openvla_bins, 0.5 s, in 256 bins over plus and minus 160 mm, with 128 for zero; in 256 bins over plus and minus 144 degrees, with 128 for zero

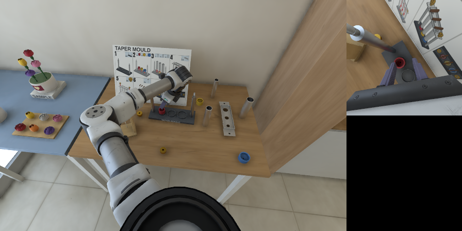R -46 -63 839, -37 43 82, 47 -68 57, 43. Base. Head 6 50. Camera 1458, 0 -64 -77

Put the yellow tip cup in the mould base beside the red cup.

194 76 125 128 135 136 143 128 128 128 128 128
